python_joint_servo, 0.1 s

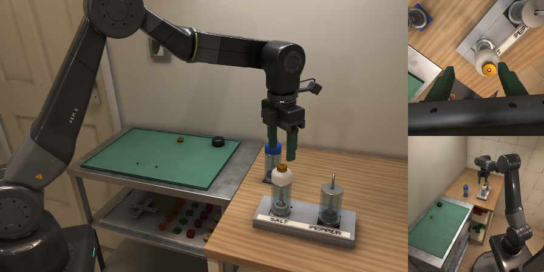R joints -12 45 60 0 76 -1, 667 61 196, 1 -1 -100, 23 -97 1, 64. Torso joints 475. Base. Camera 364 -651 603, 14 89 -43, 98 -19 -7
arm.servo_j([-0.209, 0.778, 1.039, -0.007, 1.318, -0.021])
arm.gripper.move(0.064)
torso.move(0.475)
base.move(0.000, 0.000, 0.000)

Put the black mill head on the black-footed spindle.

arm.servo_j([-0.284, 0.723, 1.138, 0.002, 1.284, -0.009])
